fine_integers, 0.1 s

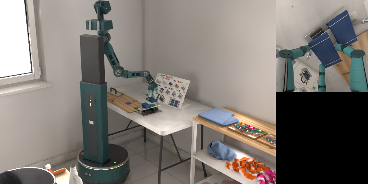R 212 -447 130, 0 0 -100, 0 100 0, 75, tips 0 -45 152, 43 25 152, -38 22 152. Base. Camera -2678 -1930 1288, 82 47 -32, 49 -87 0
21183,-44721,12965,10,31385,-10,7483,0,-4464,15179,4260,2459,15234,-3751,2165,15193,0,0,0

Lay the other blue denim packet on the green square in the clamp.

21030,-46085,12652,-1085,31366,-6,5983,0,-4164,15179,3260,1859,15134,-3251,1865,15093,1,0,1
